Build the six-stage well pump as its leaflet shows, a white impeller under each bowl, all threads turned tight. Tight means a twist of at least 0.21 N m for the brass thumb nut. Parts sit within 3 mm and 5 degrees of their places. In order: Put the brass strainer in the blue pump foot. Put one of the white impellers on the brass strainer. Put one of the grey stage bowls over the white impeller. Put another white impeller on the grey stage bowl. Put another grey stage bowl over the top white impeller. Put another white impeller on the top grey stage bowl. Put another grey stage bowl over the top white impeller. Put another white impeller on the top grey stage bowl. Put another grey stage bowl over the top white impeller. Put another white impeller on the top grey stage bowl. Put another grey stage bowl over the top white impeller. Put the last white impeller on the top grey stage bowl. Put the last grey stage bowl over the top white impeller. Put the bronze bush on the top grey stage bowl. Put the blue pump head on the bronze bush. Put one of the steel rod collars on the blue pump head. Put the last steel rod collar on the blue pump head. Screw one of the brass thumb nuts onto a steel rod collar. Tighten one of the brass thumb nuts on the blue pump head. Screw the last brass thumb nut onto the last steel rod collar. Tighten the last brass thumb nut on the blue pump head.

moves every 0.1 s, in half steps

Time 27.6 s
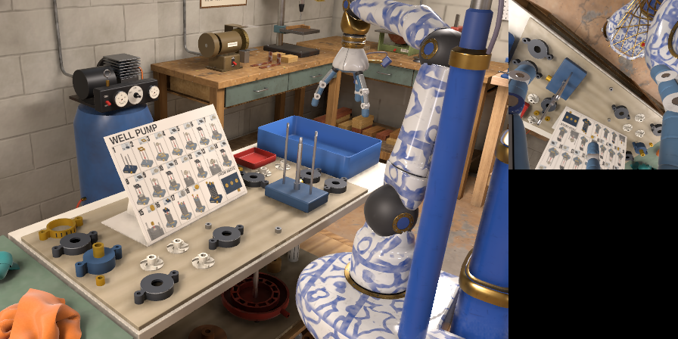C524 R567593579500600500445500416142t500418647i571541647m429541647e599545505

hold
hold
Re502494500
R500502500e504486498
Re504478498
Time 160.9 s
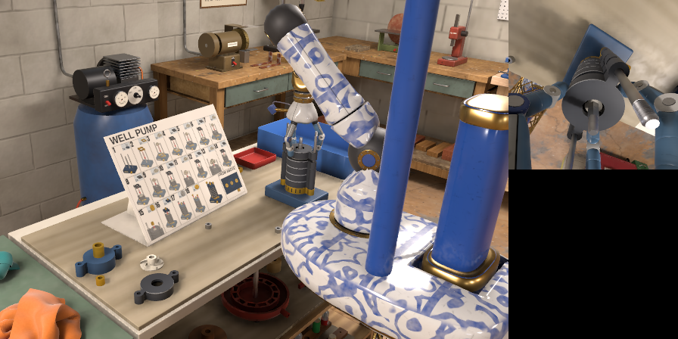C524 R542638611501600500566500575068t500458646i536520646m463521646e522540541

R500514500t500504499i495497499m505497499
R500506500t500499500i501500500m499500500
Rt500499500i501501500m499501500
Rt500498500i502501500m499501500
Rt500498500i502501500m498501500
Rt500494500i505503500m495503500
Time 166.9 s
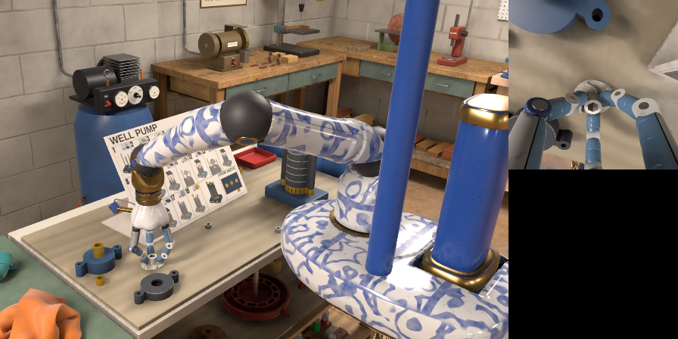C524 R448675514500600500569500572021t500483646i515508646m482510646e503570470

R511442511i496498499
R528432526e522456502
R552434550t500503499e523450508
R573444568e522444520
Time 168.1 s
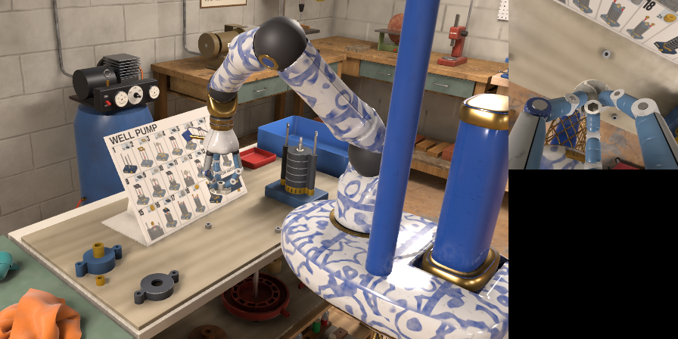C524 R488640554499600500568501573020t500483646i514508647m483510646e517539488

R589450586
R589450586
R589448586500498498500
R589448586e517482558
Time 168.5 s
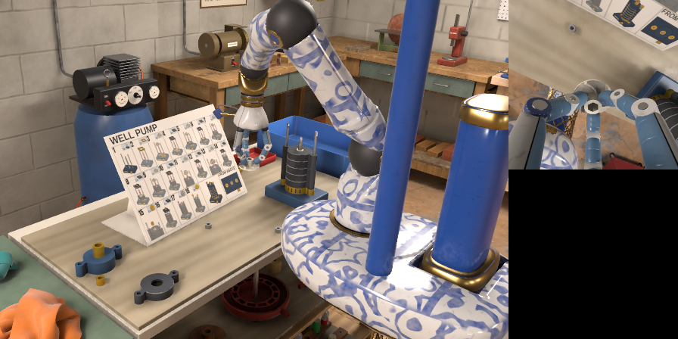C524 R504631569499600500568501574020t500483646i514508647m483510646e522532500

R589448588
R587450586
R587450586500498498500
R589450586
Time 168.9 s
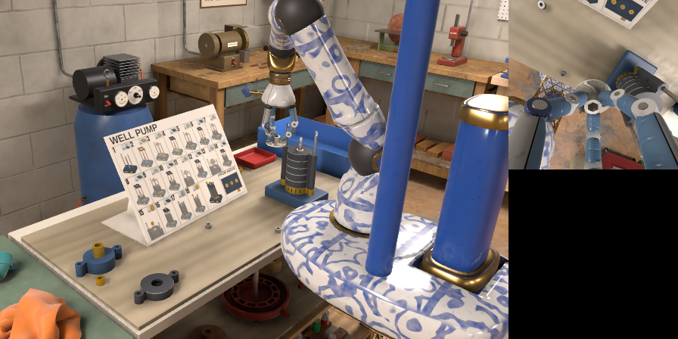C524 R524619589499600499567501575020t500483646i514508647m483510646e527529513

R585450583e514498567
R582452579502500498500e512504567
R569464566
R554480553
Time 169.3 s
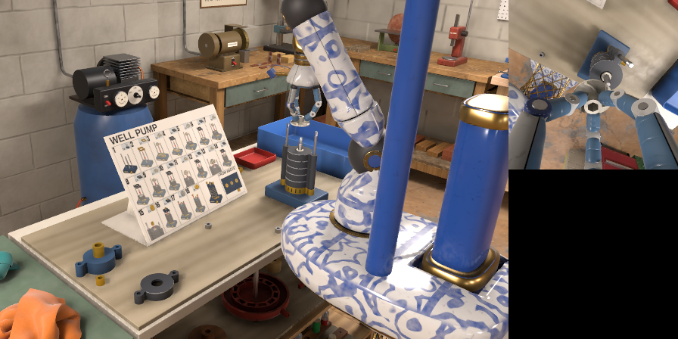C524 R541610606500600499566501575020t500483646i514508647m483510646e530529527

R533502533
R515518515
R506518504
hold
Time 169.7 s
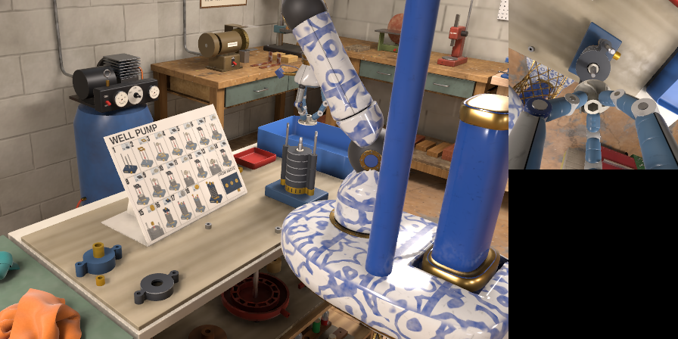C524 R546611610500600500566500575020t500483646i514508647m483510646e530530533

hold
hold
hold
R492518501500498500500
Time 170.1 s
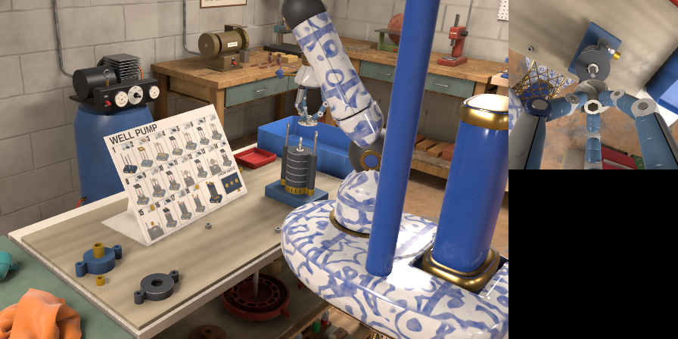C524 R546612610500600500566500575020t500483646i514508647m483510646e530530533

R486538503
R482552504
R484554505
R490548503
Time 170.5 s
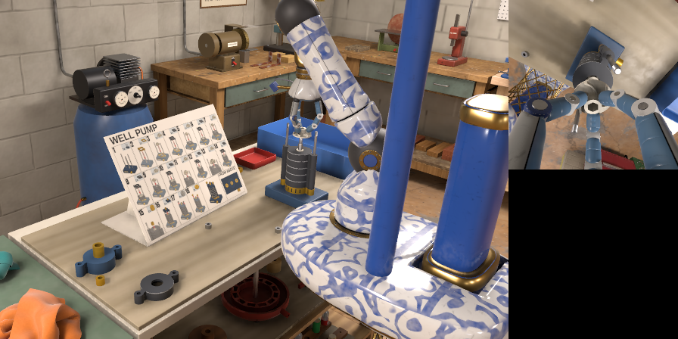C524 R542621611500600500566500575020t500483646i514508647m483510646e527533535

R496538502e485514511
R498522498e490510505
hold
hold
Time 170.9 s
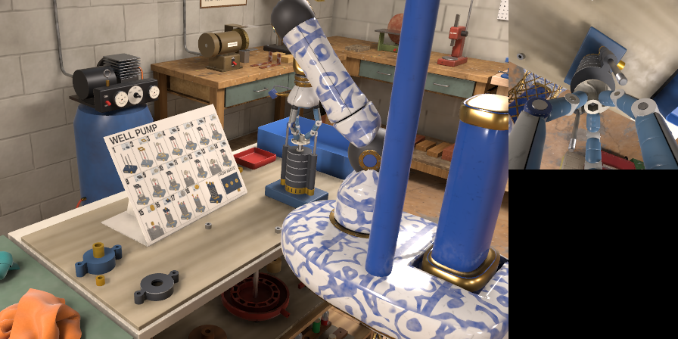C524 R542627611500600500566500575020t500483646i514508647m483510646e525535537

hold
R500500500
R500504500
R500508500
R500510500
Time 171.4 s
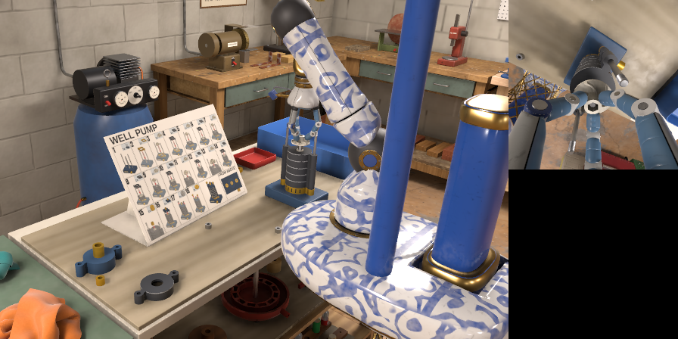C524 R542628611500600500566500575020t500483646i514508647m483510646e525536537

R500510500
R500512500
R500510500
R500506500
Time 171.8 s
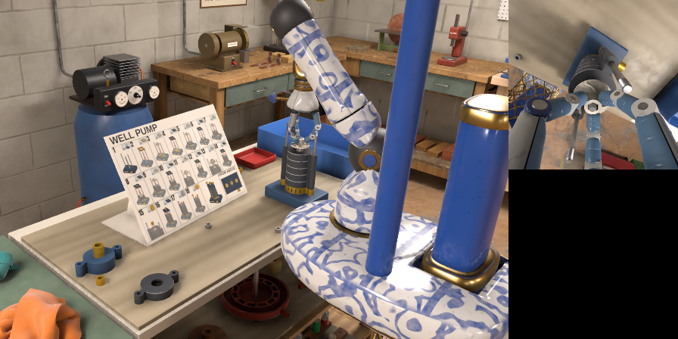C524 R542630611500600500566500575020t500483646i514508647m483510646e524536538

hold
hold
hold
R500506500
R500512500
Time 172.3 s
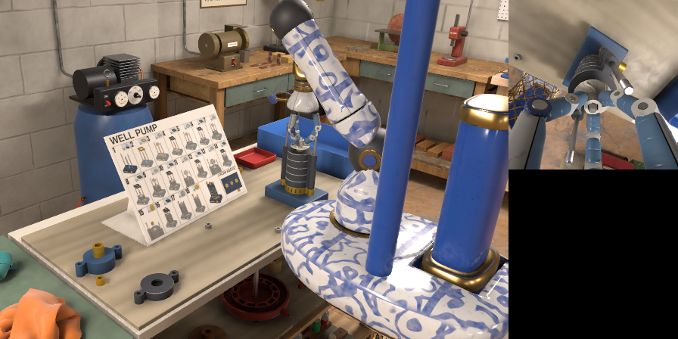C524 R542631611500600500566500575020t500483646i514508647m483510646e524536538

R500514500
R502512500t500502500i497499499m503497499
R500508500t500501500i499500500m501499500
R500504502500498500500t500499500i501500500m500501500
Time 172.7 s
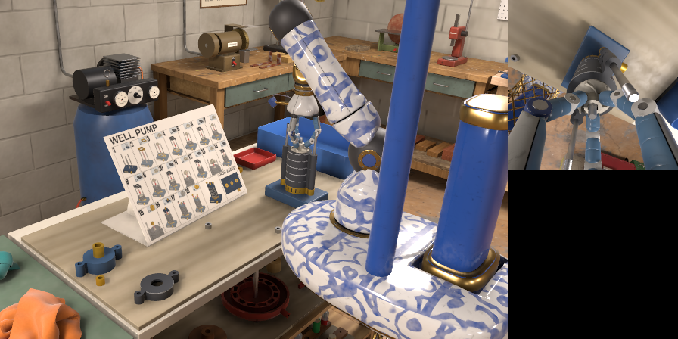C524 R542633611500600500566500575021t500483647i514508647m482510647e524537539

Ri501501500m499501500
R500502500t500498500i502501500m498501500
Rt500497500i503502500m498501500
Rt500494500i507504500m496503500
Rt500493500i508505500m496503500
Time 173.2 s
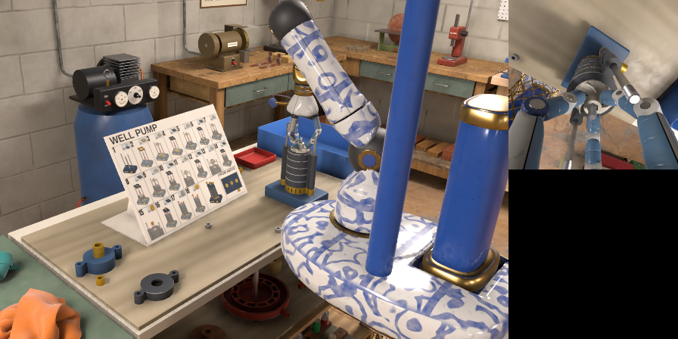C524 R542633611500600500565500576026t500479646i517510646m480512646e524537539

Rt500494500i508505500m496502500
R500496500t500495500
R500478500t500498500i504502500m498501500
R500456500t500496500i504502500m495503500
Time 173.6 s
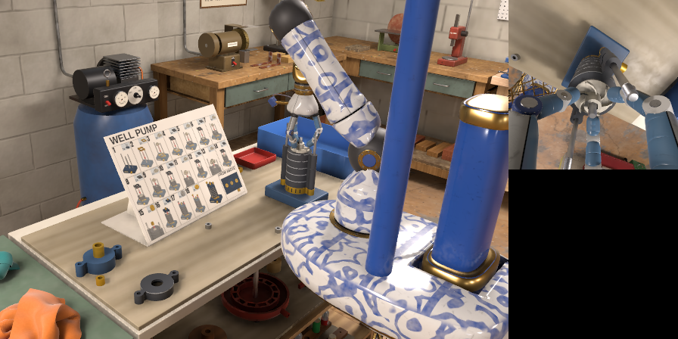C524 R542632611500600500565500576040t500473646i524514646m476514646e524537538

R500428500t500492500i507504500m491505500
R500410498t500487500i510506500m487508500e516476473
R495416492500498500500t500483500i513508500m484509500
R488438481500494500500t500482500i515509500m484509500
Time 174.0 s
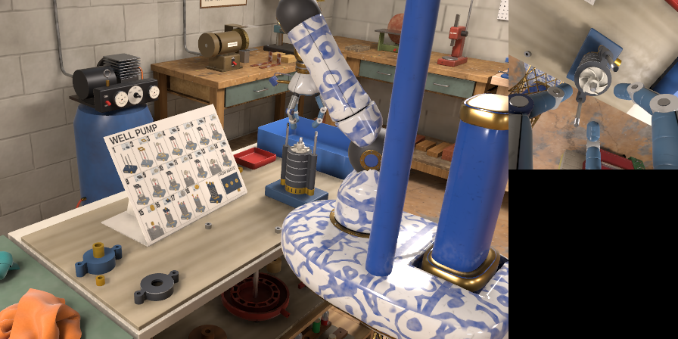C524 R542617611500600500565500576059t500463647i532518646m467519647e528532533

R471476459498484500500m490506500
R455508438498476500500m495503500
R441532417498468500500t500498500
R434540406500464500500e512482427
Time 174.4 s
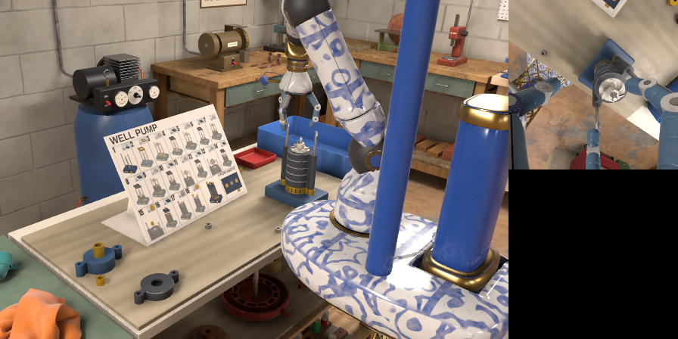C524 R533615598500600500552500586088t500448647i544526646m455526647e531527521

R428544400500462500500
R426546400498462500500
R428546400498462500500
R428544400498462500500
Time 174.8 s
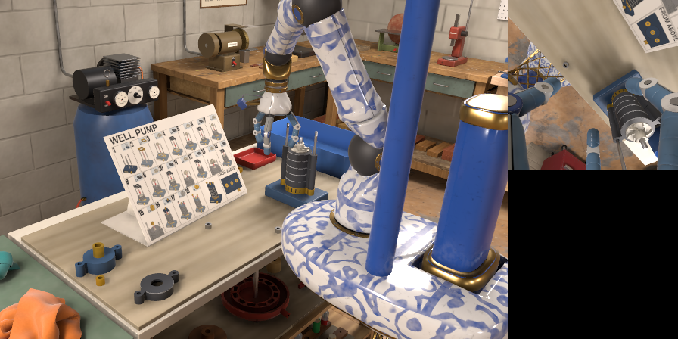C524 R518625578500600501527499596088t500448647i545526646m455526647e534524507

R428544398498462500500e508500452
R428546398498462502500e500504456
R428546400500462502500
R426544400500462502500
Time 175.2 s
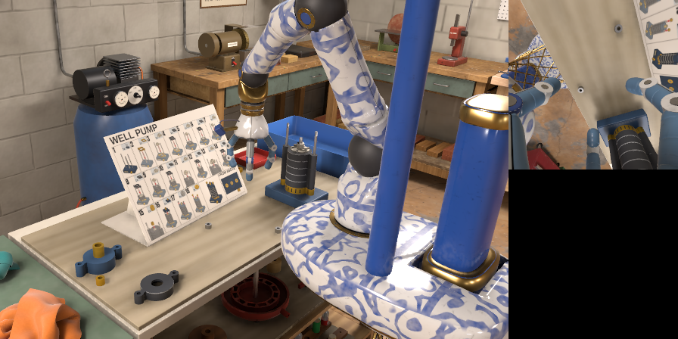C524 R505633559500600500503500600088t500448647i545526646m455526647e535525497

R426544398498462502500
R428544400498462502500
R428544400498462502500e475526462
R426546400498460502500e469530457
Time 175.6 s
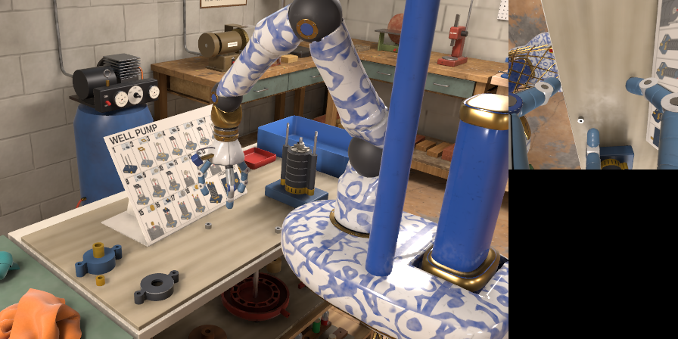C524 R488644535501600501472500596088t500448647i545526646m455526647e531529489

R426546400498460502500
R426544402498462502500
R426544400498462502500
R424546399498462502500
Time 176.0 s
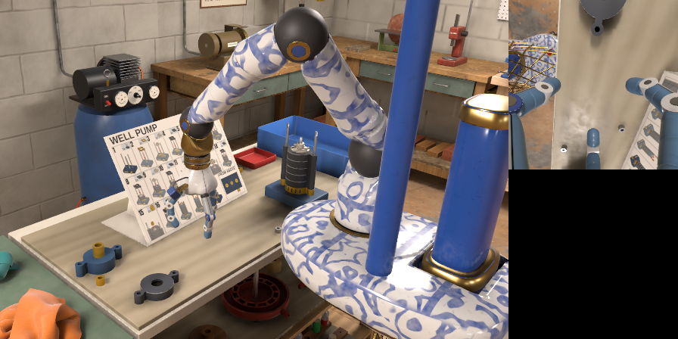C524 R474653514501600501446500584088t500448647i545526646m455526647e524536480

R424546399498462502500e465550457
R428544404498464502500
R437542414500468502500
R449542434498474502500
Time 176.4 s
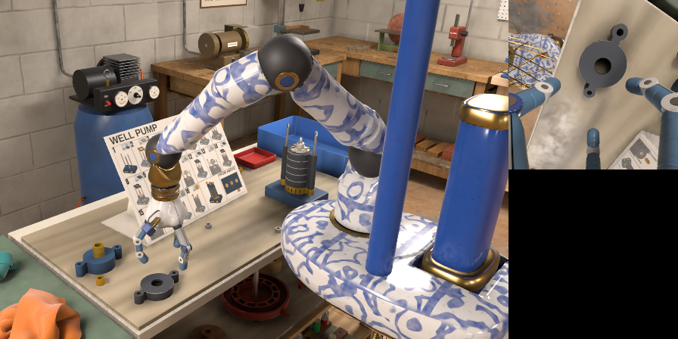C524 R460663493501600501427500568088t500448647i545526646m455526647e517547472

R469540461498484502500
R485534485
R494520498
R498508500498500502500
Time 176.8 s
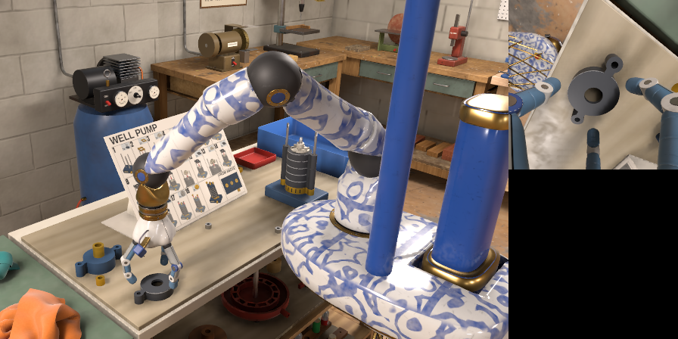C524 R455670488501600500422500562088t500448647i545526646m455526647e513553470

R500502502
hold
hold
R500500500
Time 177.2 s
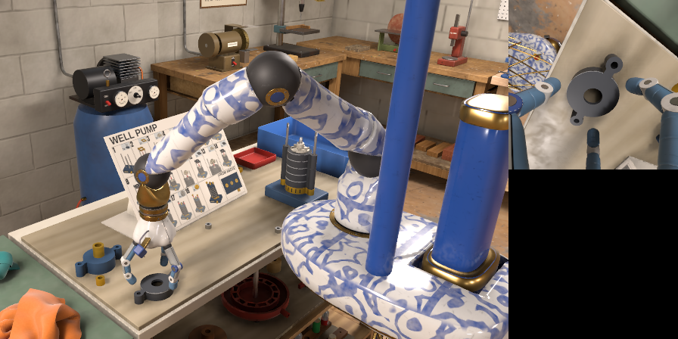C524 R455670488500600500422500562088t500448647i545526646m455526647e513553471

R500512500
R500524500
R500528500
R500522500500502500500t500503500i498498500m502499500
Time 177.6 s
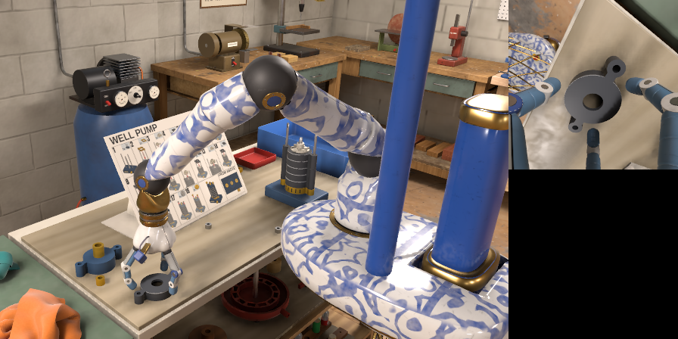C524 R455674488500600500422500562088t500448647i545526646m455526647e511555470

R500514500t500508500i493496500m507496500
R500510500t500512500i490494500m510494500
Rt500512500i490494500m510494500
Rt500502500i497499500m502499500
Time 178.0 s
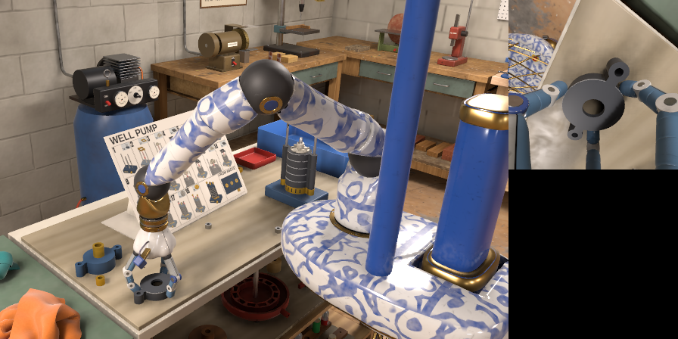C524 R455676488500600500422500563071t500458647i537521647m462522647e510557470

Rt500505499i493496499m508496499
Rt500511497i485491496m515491496
R500498500t500515496i481488494m520488494
R500480500
R502460502i482490495e521480494
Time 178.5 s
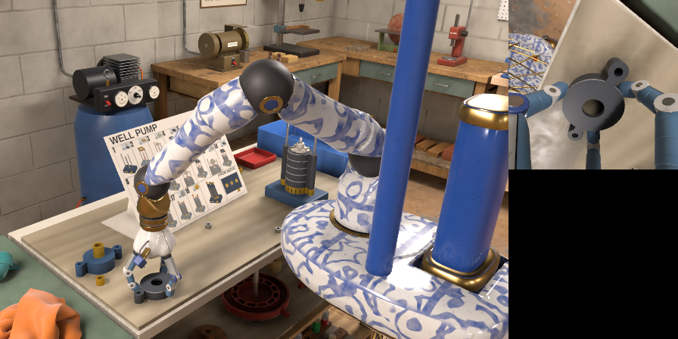C524 R455675488500600500422500563068t500458646i536520646m463521646e511556471

R511440513500506500500
R524432530500512500500
R541436560500522500500
R559446585500530500500
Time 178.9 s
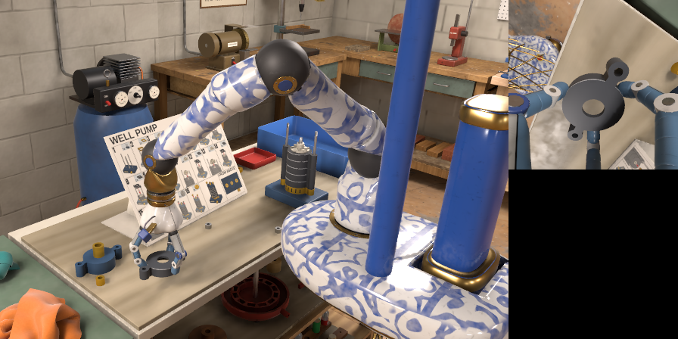C524 R458664492499600500426500567068t500458646i536520646m463521646e518546473

R570452598500536500500
R574454600502538498500e533452535
R574454600502538498500e533458533
R574452600500538498500e533460537
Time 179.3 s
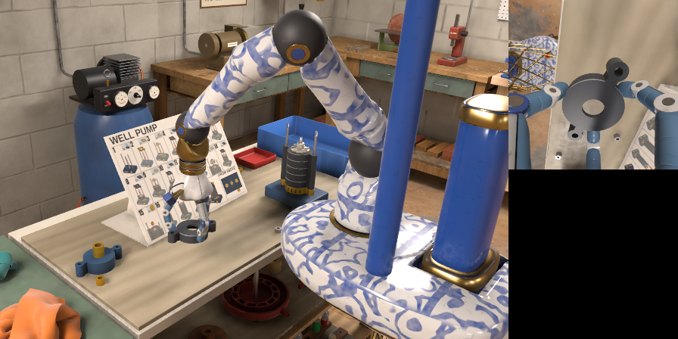C524 R473654512499600500445500584068t500459646i536520646m463521646e525535481

R574452602500538498500
R574452602500538498500
R574454602502538498500m518488495
R574454602502538496500e525478534
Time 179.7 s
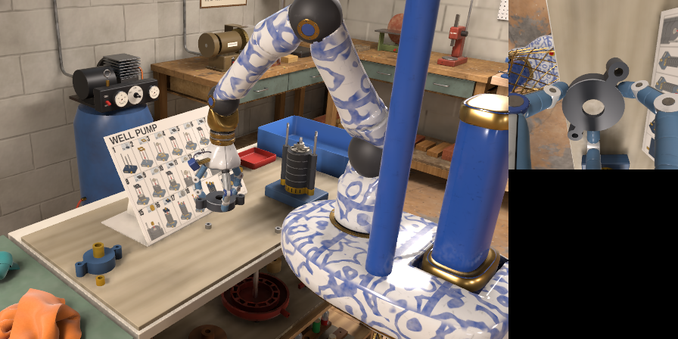C524 R489643536498600499473500596068t500459646i536520646m463521646e533527491

R574454602502538496500e519484532
R574452602500538498500e515486533
R574452602500538498500
R574452602502538498500
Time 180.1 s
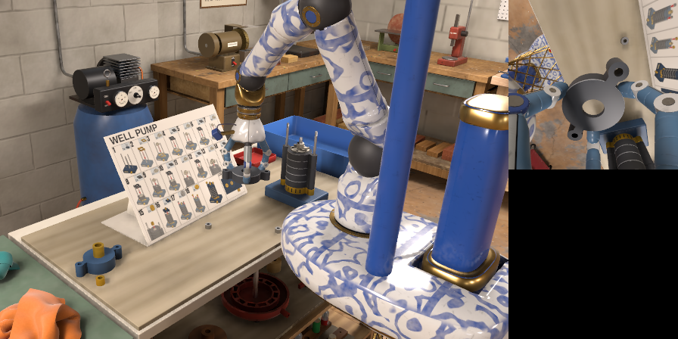C524 R503634554499600499496501600068t500458646i536520646m463521646e537524499

R574452604502538498500
R574452604502538498500
R574452604502538498500
R572452602502538498500e476512548
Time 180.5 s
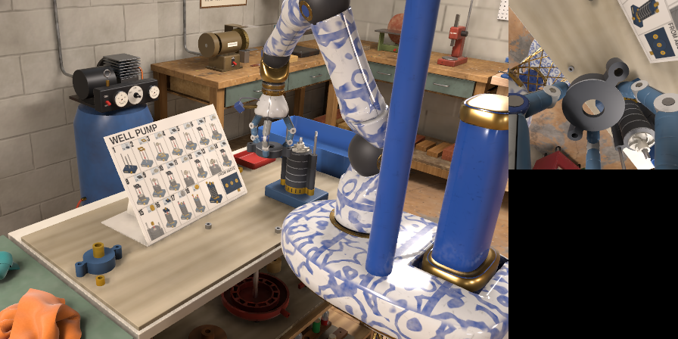C524 R519623578499600499526501596068t500458646i536520646m463521646e537523508

R574452602502538498500
R572452600500538498500
R570454598500536498500
R568458594502534498500
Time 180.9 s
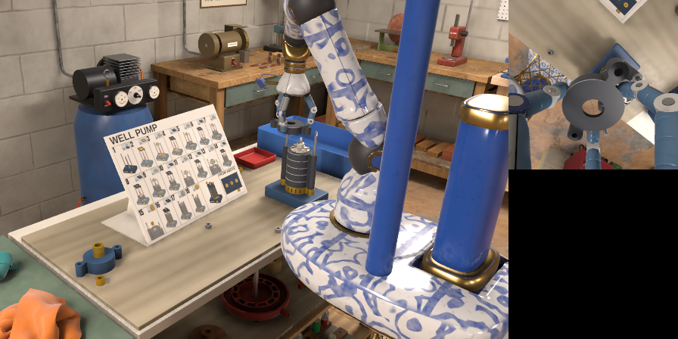C524 R534613599499600499551501586068t500458646i536520646m463521646e532526522

R557468581502530498500
R547480562502524500500i482491495m517487495e487524557
R529504539502514500500e489520539
R514520519502506500500
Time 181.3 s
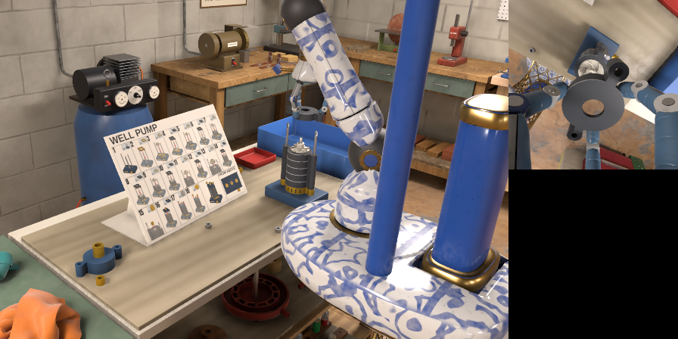C524 R544610613499600499565501576068t500458646i535521646m463521646e530531534

R503518506
hold
hold
R500500500
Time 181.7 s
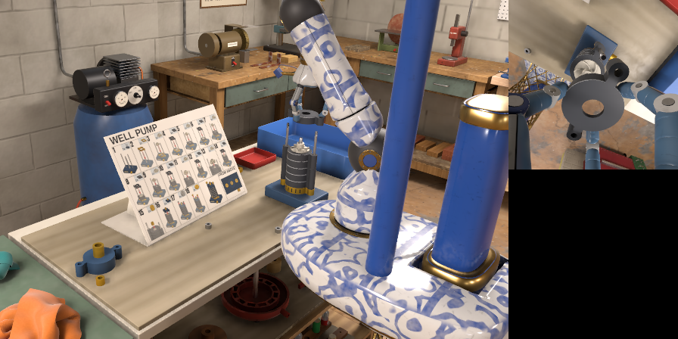C524 R545612613500600500566500575068t500458646i535521646m463520646e530532535

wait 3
R498502498
R496506496i483490496m518489495
R495508494
R495508494
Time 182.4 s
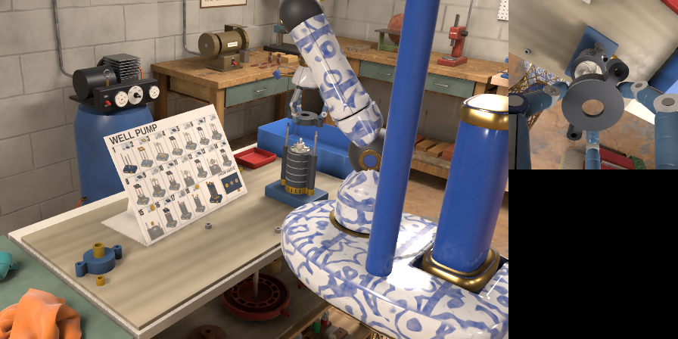C524 R544613613500600500566500575068t500458646i535520646m463521646e529532535

R495506494
R495506494
R495508494
R495510494
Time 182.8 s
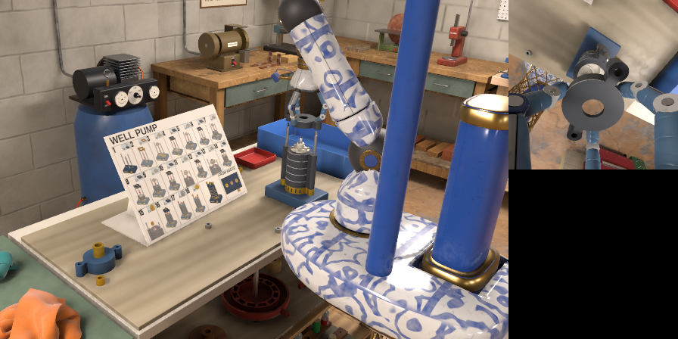C524 R543615612500600500566500575068t500458646i535520646m463521646e529532534

R496510496
R498510498
R500510500
R500510500
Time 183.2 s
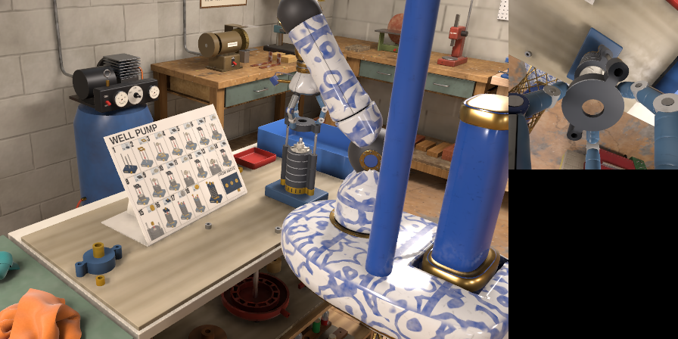C524 R542617611500600500566500575068t500458646i535520646m463521646e528532534

Ri483489495
hold
hold
R500520500
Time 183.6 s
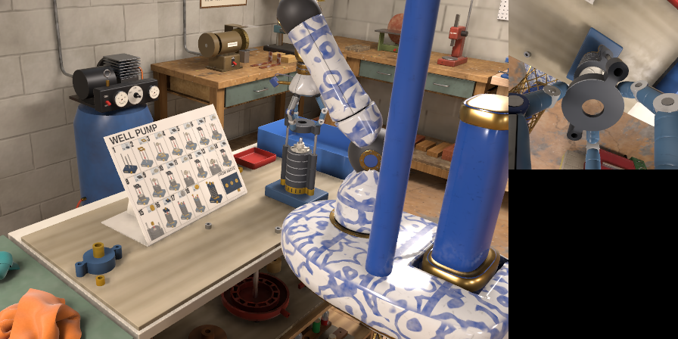C524 R542618611500600500566500575068t500458646i536520646m463521646e528532534

R500542500
R500562500
R500568500
R500556500
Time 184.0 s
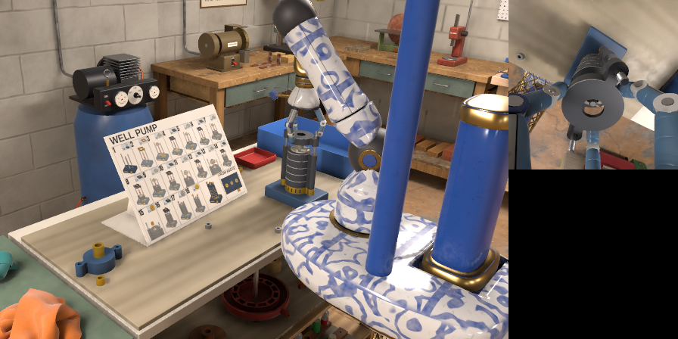C524 R542629611500600500566500575068t500458646i536520646m463521646e526535538

R500536500t500511498i487492497m514491497
R500518500t500504499i496497499m505497499
Rt500499500i501500500m499500500
Rt500499500i501501500m499501500
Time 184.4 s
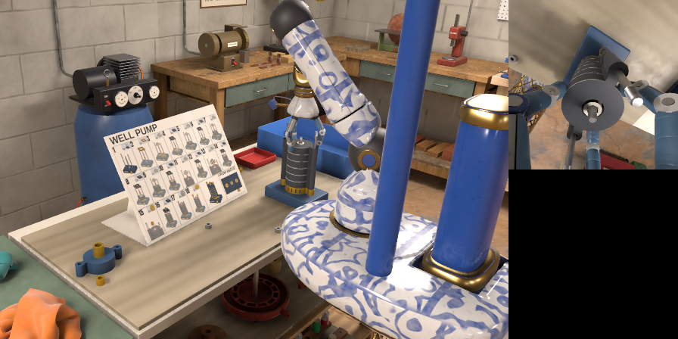C524 R542635611500600500566500575071t500456646i537521646m462521646e525537540

Rt500498500i501501500m499501500
Rt500498500i502501500m498501500
Rt500494500i506503500m495503500
Rt500494500i506504500m495503500
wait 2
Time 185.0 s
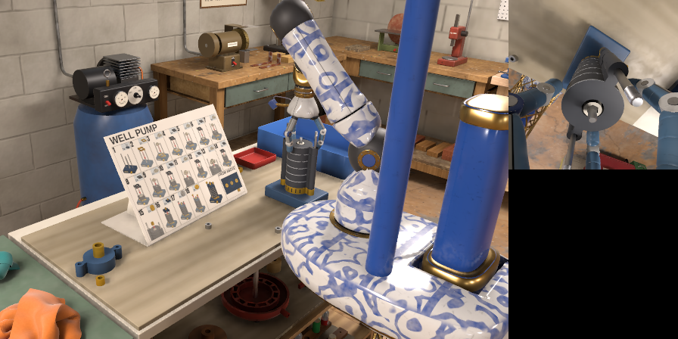C524 R542635611500600500566500575083t500450646i543524646m457524647e525537539

R500482500e495500494
R500460498t500503500i497499500m503499500e501492486
R500432498t500509500i492496500m508496500
R500412500t500512500i490494500m511494500
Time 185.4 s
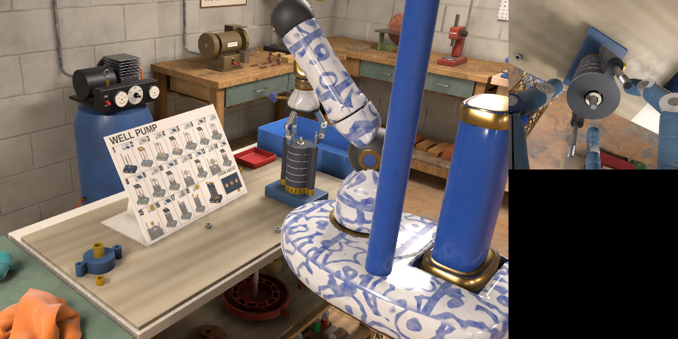C524 R542629611500600500566500575083t500451646i542525646m457524646e526535536

R494406496t500512500i490494500m510494500
R485416487498496498500t500512500i490494500m510494500
R465444467498490498500t500511500i490494500m510494500
R444474447498484500500t500511500i490494500m510494500e505482440
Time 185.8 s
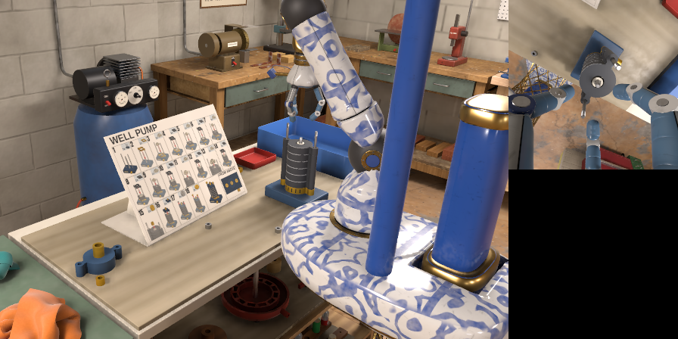C524 R540611609500600500564500577055t500466646i531518646m469518647e530529528

R424492427500478500500t500502500i499499500m502499500e504482428
R415498417500474500500t500507498i491494497m510495497e508482422
R409502410498474500500t500502500i498499500m502499500e510486425
R409504410498474500500t500504500i496498500m504498500e512492433
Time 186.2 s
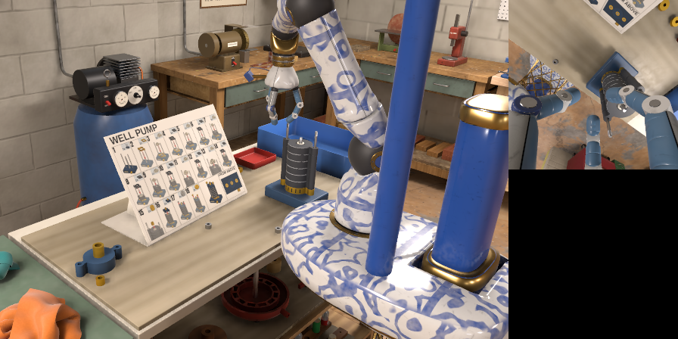C524 R522610591500600501549499587034t500475645i522512645m479512645e532526513

R409512412498474500500t500500501i499500500m501499500e507496440
R407518412498472500500t500511496i485492493m515491493e502500446
R411528414498474502500t500501501i499500501m501499501e496506453
R413536416498476502500t500505498i494497498m506497498
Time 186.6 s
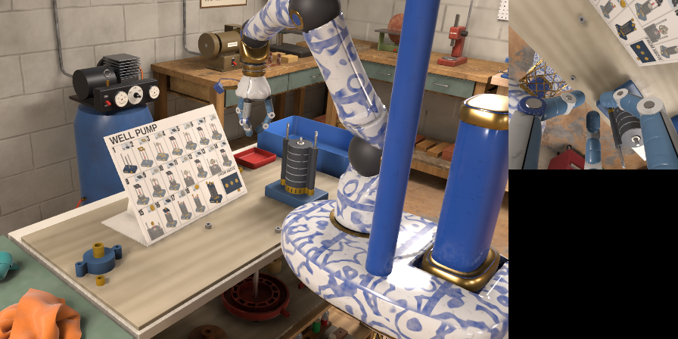C524 R503613573500600501531499595018t500481644i514508643m487508643e532526500

R415544417498476500500t500495503i506503504m493504504
R415550417498476500500t500497501i504502502
R416554419500476502500m495503502
R416556421500478502500e469528467
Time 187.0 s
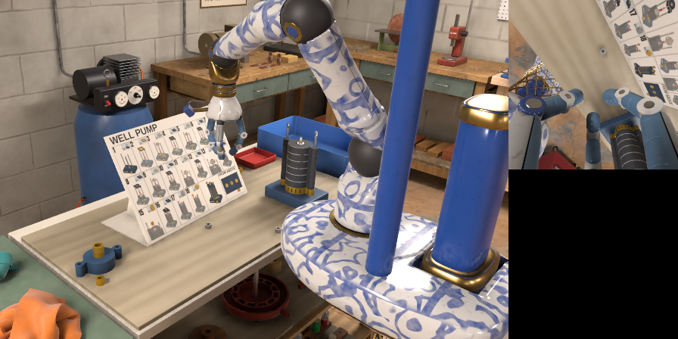C524 R486623555501600501515499599029t500477646i519511646m481511647e528530493

R416556421498478502500e463534467
R416554423498476502500e462536469
R418556423500476502500e464538471
R416556421500476502500e464542471
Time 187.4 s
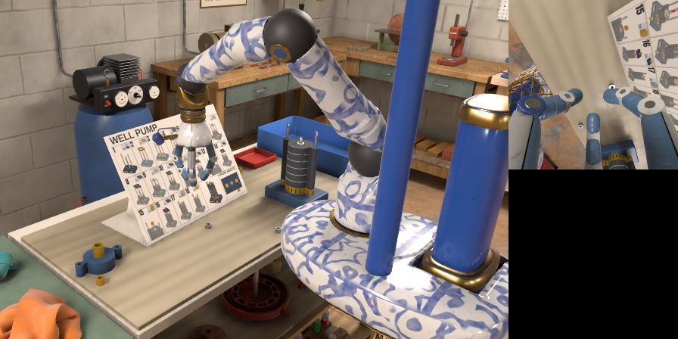C524 R468635538501600501498499600031t500477646i520512647m480512647e519538486

R416556421498478502500e462546473
R416556421498478504500e462550475
R416556421500478504500
R416556421500476502500
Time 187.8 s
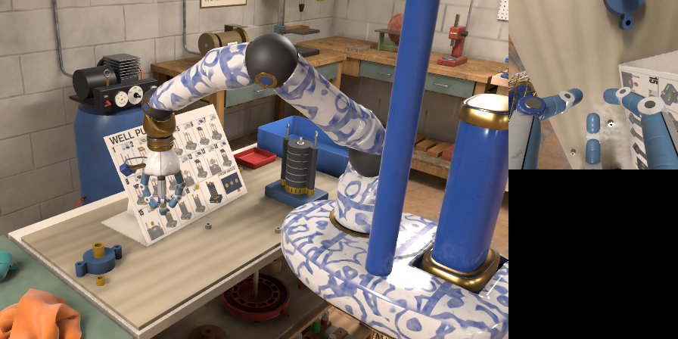C524 R454645524501600500484500599031t500477646i520512647m480512647e512549480

R414556421498476502500
R414556423498476502500
R416556423500476502500e461576489
R418556425500478504500e463580491
